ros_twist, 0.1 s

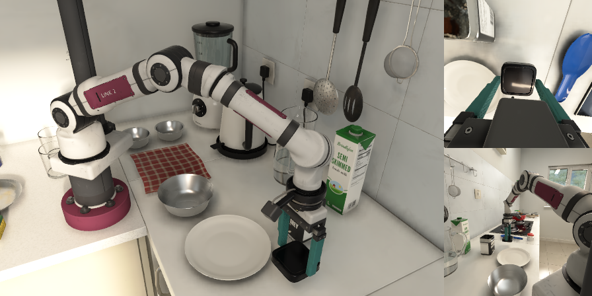R 531 -57 82, 0 0 -100, 76 -65 0, 77. Camera 555 -565 618, -29 81 -51, 94 34 0

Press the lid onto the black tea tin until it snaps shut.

twist: {linear: {x: -0.013, y: 0.088, z: 0.176}, angular: {x: 0.00, y: 0.00, z: 0.00}}
gripper: {position: 0.068}
